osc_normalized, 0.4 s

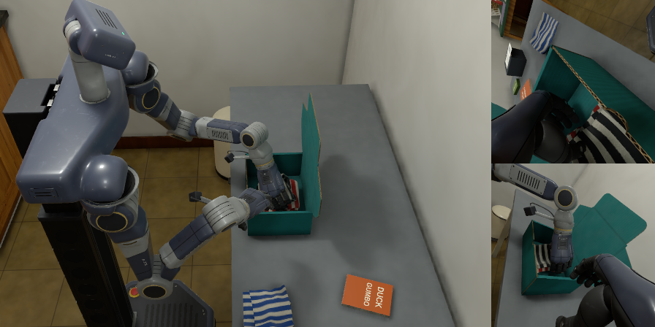R 390 -61 1003, 13 20 -97, 53 81 24, 62, tips 15 9 124, 21 85 125, 4 85 125, -13 86 122, -27 88 110. L 481 124 860, 42 22 -88, 1 97 24, 29, tips 15 -25 125, 21 -69 126, 4 -69 125, -13 -69 122, -28 -71 109. Base. Camera 351 -947 2044, 2 72 -69, 100 -3 0

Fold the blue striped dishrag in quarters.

[0.000, 0.000, 0.000, 0.000, 0.000, 0.000, -0.28, 0.000, 0.000, 0.000, 0.000, 0.000, 0.000, 0.000, 0.000, 0.000, 0.000, 0.000, 0.000, 0.000, 0.000, 0.000, 0.000, -0.034, 0.093, 0.000, 0.000, 0.000, 0.25, 0.000, 0.000, 0.000, 0.000, 0.000, 0.000, 0.000, 0.000, 0.000, 0.000, 0.000, 0.000, 0.000, 0.000, 0.000, 0.000, 0.000, 0.000]
